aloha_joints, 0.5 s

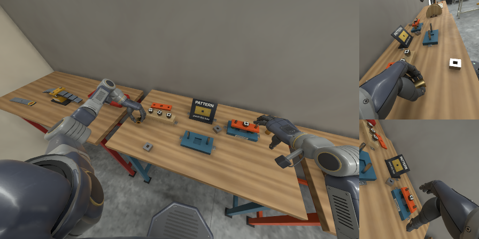R joints 85 46 -73 122 55 -64 -17, 477 -268 188, 42 -5 -91, 79 51 34, 96, tips 15 -12 123, 21 106 124, 4 106 125, -13 107 122, -28 104 102. L joints 49 71 -71 34 103 -97 -75, 513 369 69, -31 -14 -94, -41 91 0, 21, tips 15 -31 124, 21 -66 125, 4 -67 125, -13 -62 121, -28 -64 109. Torso joints 641. Base. Camera 110 18 619, 64 15 -75, 23 -97 0
[0.861, 1.242, -1.232, 0.596, 1.803, -1.696, -1.315, 0.22, 0.015, -0.031, 0.124, 0.021, -0.066, 0.125, 0.004, -0.067, 0.125, -0.013, -0.062, 0.121, -0.028, -0.064, 0.109, 1.490, 0.803, -1.270, 2.125, 0.951, -1.125, -0.290, 1.00, 0.015, -0.012, 0.123, 0.021, 0.106, 0.124, 0.004, 0.106, 0.125, -0.013, 0.107, 0.122, -0.028, 0.104, 0.102, 0.641, 0.000, 0.000, 0.000]

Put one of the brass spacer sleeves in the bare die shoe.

[1.122, 1.145, -1.342, 1.329, 1.623, -1.343, -1.022, 0.07, 0.017, -0.047, 0.119, 0.021, -0.056, 0.122, 0.004, -0.060, 0.123, -0.013, -0.062, 0.121, -0.028, -0.064, 0.109, 1.489, 0.804, -1.268, 2.124, 0.952, -1.125, -0.290, 1.00, 0.015, -0.012, 0.123, 0.021, 0.106, 0.124, 0.004, 0.106, 0.125, -0.013, 0.107, 0.122, -0.028, 0.104, 0.102, 0.641, 0.000, 0.000, 0.000]
